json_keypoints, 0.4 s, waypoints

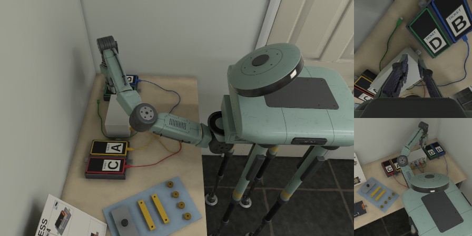R 726 -274 1001, -2 -1 -100, -68 -74 3, 24. Base. Camera 469 761 1983, -4 -65 -76, -100 0 5
{"arm": {"points": [728.8, -272.4, 1121.3, 740.9, -257.7, 1000.8, 711.1, -290.2, 1001.9]}, "base": [0.0, 0.0, 0.000]}

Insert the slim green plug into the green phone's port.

{"arm": {"points": [804.5, -291.7, 1111.3, 823.2, -281.3, 991.2, 784.7, -302.8, 991.4]}}
